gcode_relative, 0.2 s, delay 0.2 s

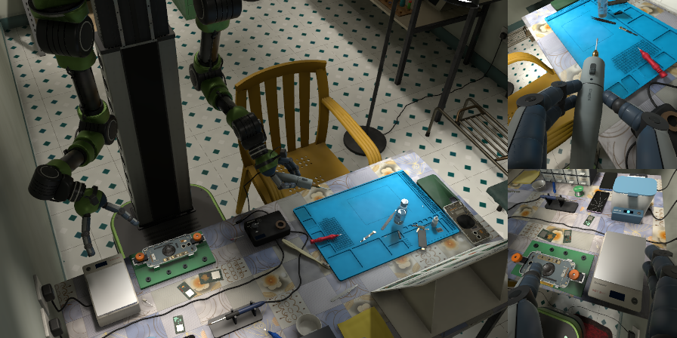R 455 -267 178, 72 26 -64, 34 -94 0, 126, tips 0 -75 145, 12 74 146, -12 74 147. L 423 330 118, 35 67 -66, 79 -59 -18, 25, tips 0 20 144, 12 -21 146, -12 -24 146. Base. Camera 1450 -313 1398, -63 31 -72, 42 91 1

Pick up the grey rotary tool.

T2 G91 G1 X-0.6 Y-42.2 Z-0.8 A-0.2 B2.2 C-12.9 S10.3
